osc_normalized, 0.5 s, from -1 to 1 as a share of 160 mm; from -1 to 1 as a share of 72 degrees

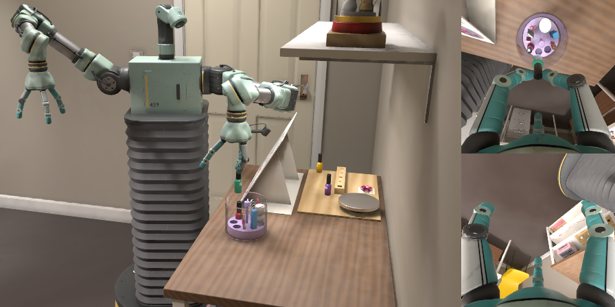R 355 -383 328, 0 0 -100, 0 100 0, 142, tips 0 -82 147, 71 41 147, -71 41 147. L 565 268 217, 0 0 -100, 84 54 0, 73, tips 0 16 146, 13 -8 146, -89 -51 135. Base. Camera 1986 242 730, -95 1 -31, 0 100 1

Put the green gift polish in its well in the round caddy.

[-0.001, 0.001, 0.001, 0.000, 0.000, 0.000, -1.00, 0.000, 0.000, 0.000, 0.000, 0.000, 0.000, 0.000, 0.000, 0.000, 0.006, -0.038, -0.033, 0.000, 0.000, 0.000, 0.18, 0.000, 0.000, 0.000, 0.000, 0.000, 0.000, 0.000, 0.000, 0.000, 0.000, 0.000, 0.000]
